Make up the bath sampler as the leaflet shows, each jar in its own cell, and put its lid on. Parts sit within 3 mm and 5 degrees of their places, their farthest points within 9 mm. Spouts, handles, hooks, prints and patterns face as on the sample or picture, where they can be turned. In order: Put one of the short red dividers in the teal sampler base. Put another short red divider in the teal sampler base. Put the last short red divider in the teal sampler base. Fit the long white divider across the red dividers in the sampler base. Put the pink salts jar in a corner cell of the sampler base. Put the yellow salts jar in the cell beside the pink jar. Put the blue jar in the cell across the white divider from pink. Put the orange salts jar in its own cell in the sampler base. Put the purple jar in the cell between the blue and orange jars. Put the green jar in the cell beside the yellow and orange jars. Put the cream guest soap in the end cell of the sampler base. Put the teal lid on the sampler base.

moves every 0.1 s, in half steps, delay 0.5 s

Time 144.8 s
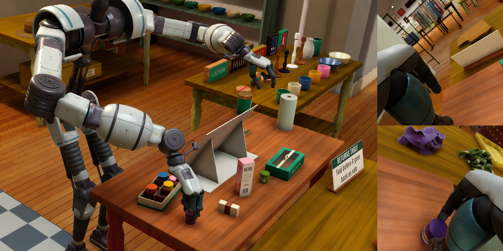C527 R515755576502600496549496413018t521531653i523584654m509554588e391665600 L600704757534594495416533543029t521476653i522408655m509446593e519680879

R485458518500462500500m500501497
R481464523501462497500e452476494
R478470529498462497500e450478495
R476476533498462497500e449484496
R471484538495462496500e450490498
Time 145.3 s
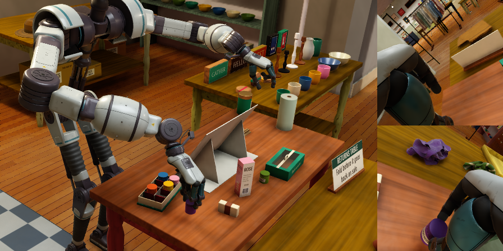C527 R514745577502600497558496419018t521531653i523584654m509554583e387659599 L600704757534594495416533543029t521476653i522408655m509446593e519680879

R470484539494464494500
R469488542494464494500
R467494546492464495500
R466498548493464497500
R464500549495462499500
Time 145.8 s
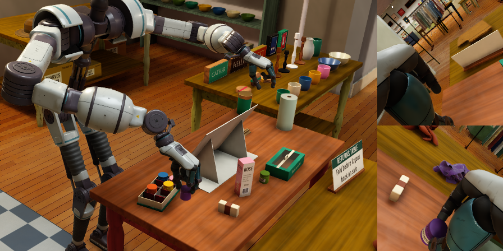C527 R509736584505600495583494444018t521531653i523584654m509555580e374654598 L600704757534594495416533543029t521476653i522408655m509446593e519680879

R464500549499462503500e469482502
R464502549503464510500e482474501
R464504549507464512500e491476501
R465506551509464511500
R466510548509464511500
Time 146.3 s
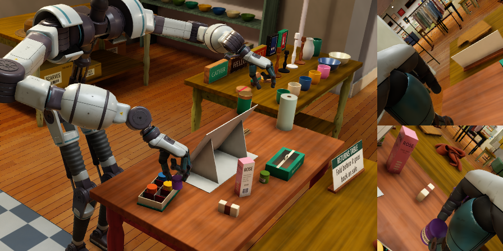C527 R501733595511599490596487476018t521531653i523584654m509555580e360652598 L600704757534594495416533543029t521476653i522408655m509446593e519679879

R465512547508466509500
R468520545506468506500
R473528540505472504500
R480534526502482503500t502512498m500501499
R491532512501490502500e509506499
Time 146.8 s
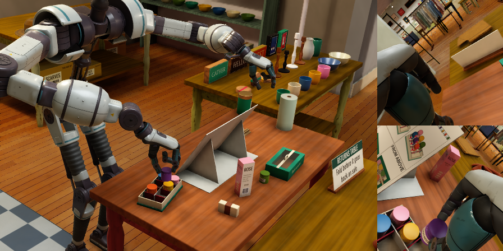C527 R491734610507600496599493513018t521531653i523584654m509555580e354648598 L600704757534594495416533543029t521476653i522408655m509446593e519680879

R498520504
hold
hold
hold
R502502499500498500500
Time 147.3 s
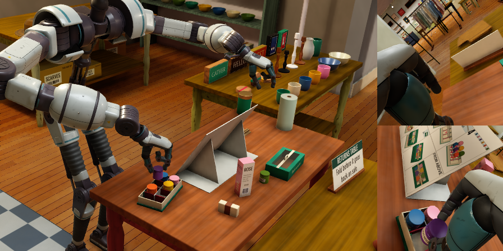C527 R484741620504600500593497535018t521531653i523584654m509556579e353651599 L600704757534594495416533543029t521476653i522408655m509446593e519680879

R502508499500494500500
R502516499500492500500
R502524499501494502500
R500528500
R500530500
R500526500499500498500
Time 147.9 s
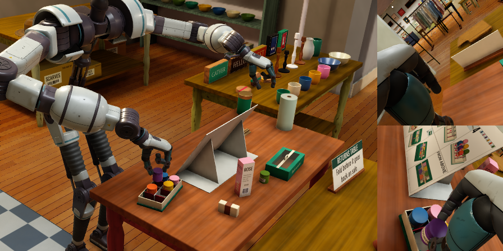C527 R484743620503600500593497538019t522531653i523584654m509556579e354651598 L600704757534594495416533543029t521476653i522408655m509446593e519680879

R500522500
R500518500
R500516500
hold
hold
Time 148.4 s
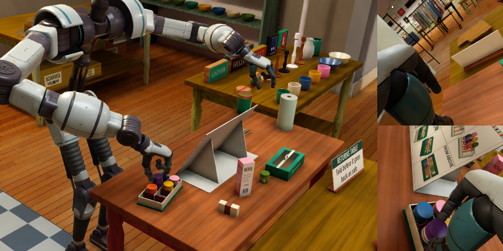C527 R484750620503600501591497541019t522531653i523584654m509556579e356654598 L600704757534594495416533543029t521476653i522408655m509446593e519680879

hold
hold
Rt501506499i501494499
Rt499500500i500499500
Rt500499500i500501500
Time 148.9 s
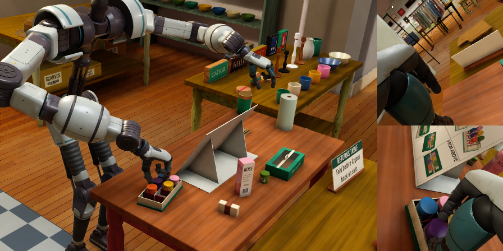C527 R484753620503600501591497541019t522531653i523584654m509556579e357656598 L600704757534594495416533543029t521476653i522408655m509446593e519680879

hold
Rt500499500i500501500
Ri500501500
Rt500497500i499503500
hold
Ri500501500m500499503
Rm500499507
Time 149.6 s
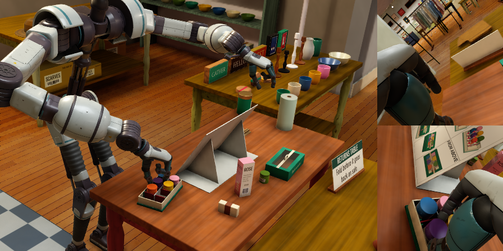C527 R484753620503600501591497541021t521529653i523586655m509556579e357656598 L600704757534594495416533543029t521476653i522408655m509446593e519680879

R500494500m500500507
R500480500i500501500m500500507
R501456502500496500500t500498500i499503500m499500506e493480500
R504432502496490498500t500496500i499505500m499499506e493470500
R514412503492484495500m500500503
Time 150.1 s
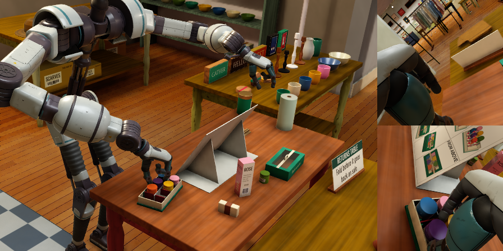C527 R484753620503600501591497541025t521527653i522589655m509556580e357656598 L600704757534594495416533543029t521476653i522408655m509446593e519680879

R524404509491480493500m500500502
R539402514491476493500m500500501
R552408518490476492500e537472496
R563416520488476488500e549470496
R571422525487476487500e559474497
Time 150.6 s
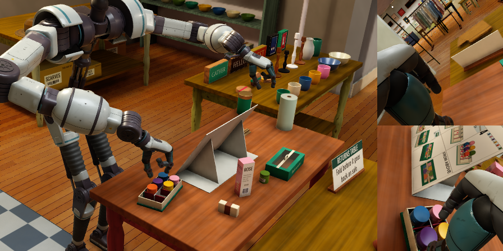C527 R485742620505600499589496545029t521524653i522592655m508555591e355652598 L600704757534594495416533543029t521476653i522408655m509446593e519680879

R576428527489478490500
R578428525493478492500
R580430524496478493500
R582434523497478495500e581480507
R576436522497480495500
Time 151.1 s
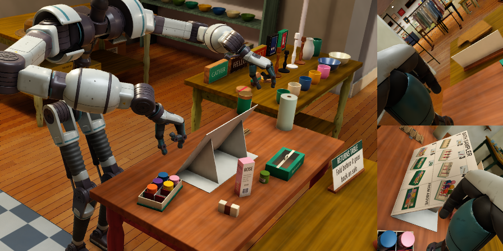C527 R498717624515598491577494564031t521523653i522593655m508555593e362645598 L600704757534594495416533543029t521476653i522408655m509446593e519680879

R571438521497482495500
R557454517498484497500
R539468511498490497500
R522482506500494496500
hold
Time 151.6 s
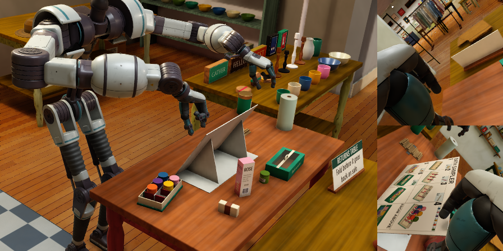C527 R520698631523597490561494579031t521523653i522593655m508555593e382640598 L600704757534594495416533543029t521476653i522408655m509446593e519680879

hold
hold
hold
B503498504
B513492516
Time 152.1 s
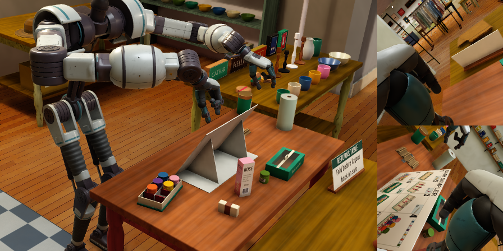C527 R532689634527596491552493585031t521523653i522594655m508555593e396638601 L600704757534594495416533543029t521476653i522408655m509446593e519680879

B528485532
B540479546
L509508488501500502500 B547475554
B548474555
B544477550
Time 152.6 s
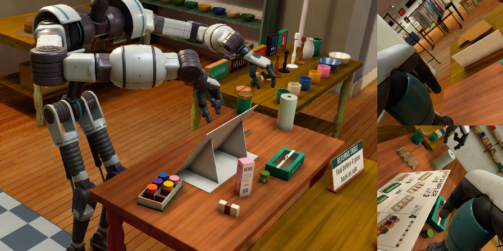C527 R533688635528596491551493585031t521523653i522593655m508555593e397639600 L600704758534594495416533543029t521476653i522408655m509446593e519680879

B534482539
B520489524
hold
hold
hold
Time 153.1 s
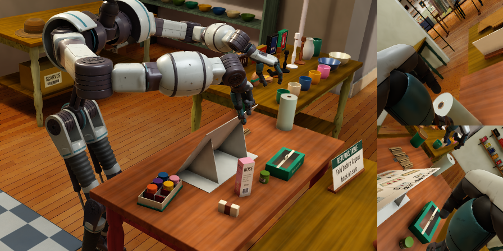C527 R567690638528596497535492593031t521523653i522594655m508555593e435639583 L611704772534594502409532527029t521476653i522408655m509446593e509680878

hold
hold
hold
hold
hold
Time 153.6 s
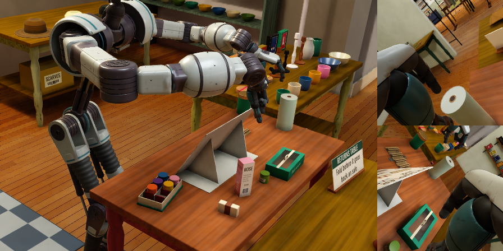C527 R577688642529596498530493595031t521523653i522594655m508555593e454639577 L613704778534594503408533522029t521476653i522408655m509446593e505680877

hold
hold
R506514500501498502500
R511530503502496506500
R518550505501492510500
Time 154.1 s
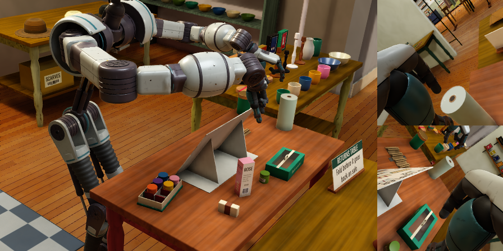C527 R577689642529596498530493595031t521523653i522594655m508555593e453639577 L614704778534594504408533522029t521476653i522408655m509446593e505680877

R527566506502488512500e550530527
R533586511501484516500e563538537
R537594512501484516500e573544547
R537600512499484519500e575548555
R537598512499482517500e577546560
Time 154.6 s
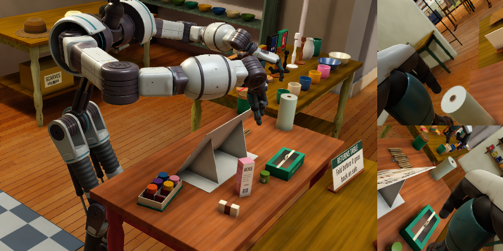C527 R578693643526596500528493596031t521523653i522594655m508555593e455640578 L613704778534594504408533522029t521476653i522408655m509446593e505680877

R533600511498484515500e572550564
R528596510498486513500e563548563
R519580507497492509500e544538549
R509576503498496507500e527538536
R506562500e515532523
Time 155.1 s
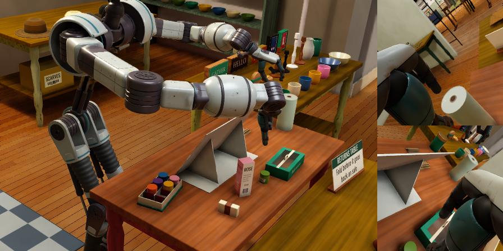C527 R586717646511599504514495599031t521523653i522593655m508555593e472651588 L613704778534594504408533522029t521476653i522408655m509446593e505679877

R502560501498498501500e510530518
R499552502e505526511
R500534500e502516506
R500518500
R500506500
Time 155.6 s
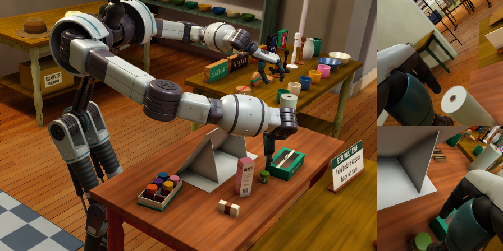C527 R591739647500600504505496600031t521523653i522594655m508555593e487664603 L613704778534594504408533522029t521476653i522408655m509446593e505680877

hold
hold
R499506498t500502500i500498500
R499514498
R500520500500502500500t500506499i500494499m500500499
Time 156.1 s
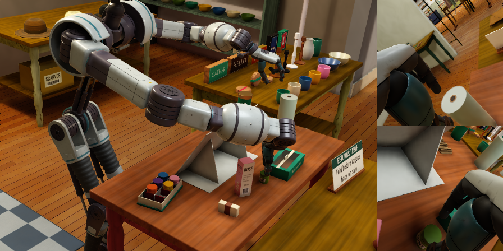C527 R591750648500600503505497600031t521523653i522594655m508555593e489670606 L613704778534594504408533522029t521476653i522408655m509446593e505680877

R502522499t500502500i500497500m500500501
R500520500t500504500i500496500m500499500
R500516500t500499500i500500501m500500501
R500508500
Ri500501500
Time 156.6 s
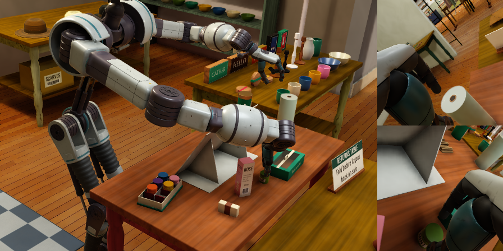C527 R591751647500600503505497600029t521524653i522592655m508555593e489670606 L613704778534594504408533522029t521476653i522408655m509446593e505680877

R501500502
Rt500503500i501494499
Rt500505500
Ri500495500
Rt500504500i500496500
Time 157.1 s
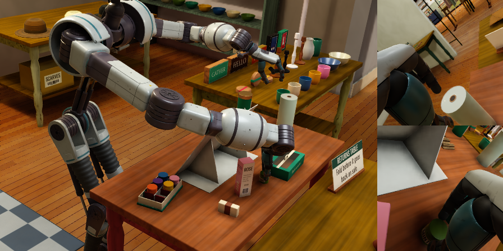C527 R591755647500600503505497600026t521526653i522590655m508554593e489673607 L613704778534594504408533522029t521476653i522408655m509446593e505680877

Rt500502500i500497500m500500499
Rt501506499i501493498m500500496
Rt501510498i502490497
Rm500500496
R500492500t501512498i501489498m500500496
R500478500m500500496
R499458498499502498500m500500496e493472485
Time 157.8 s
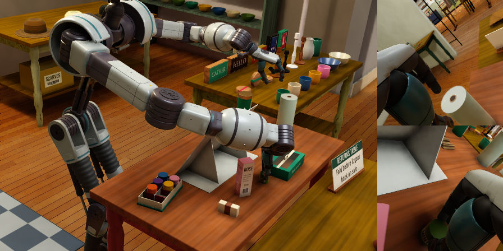C527 R591755647500600503505497600020t521530653i523585655m508555593e489673607 L613704778534594504408533522029t521476653i522408655m509446593e505680877

R498438499500506500500m500500496e489460476
R498416499500512500500e482452468
R497404497500518500500m500500496e474448462
R496390495500522500500e469438459
R494388493502524501500e468436462
